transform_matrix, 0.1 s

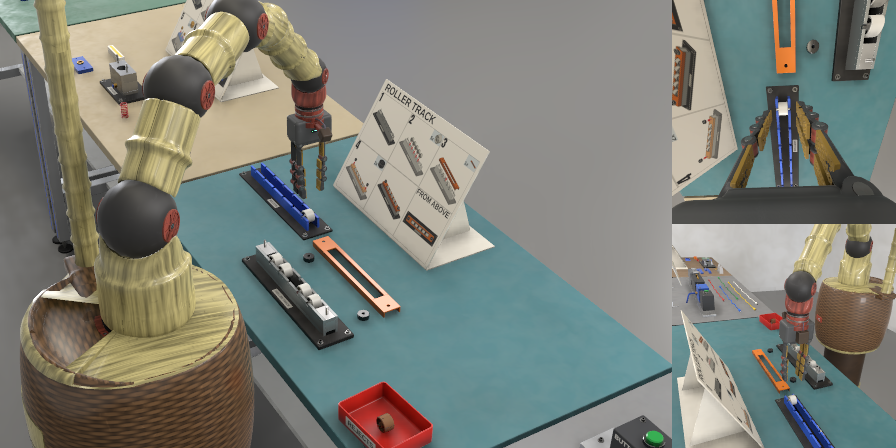R 545 516 125, -1 -1 -100, -99 -10 1, 40. Camera -253 -1412 1372, 34 77 -55, 91 -41 0
matrix: 0.100 -0.995 -0.006 0.545 -0.995 -0.100 -0.012 0.516 0.011 0.007 -1.000 0.125; gripper: 0.040

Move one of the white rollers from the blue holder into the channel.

matrix: 0.100 -0.995 -0.004 0.548 -0.995 -0.100 -0.002 0.533 0.002 0.004 -1.000 0.112
